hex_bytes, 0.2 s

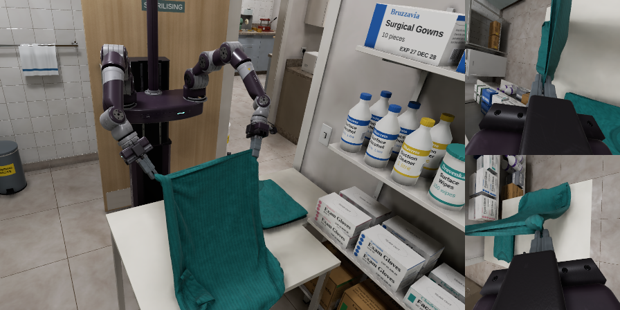R -205 606 908, 62 75 -23, -68 37 -63, 3. L 150 604 1113, -8 72 -69, -40 61 68, 7. Base. Camera 1815, 5 48 87, 99 -10 0

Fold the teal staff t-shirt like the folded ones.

81A805813800800800FFF7F77E480D800800800EC27E18007FD
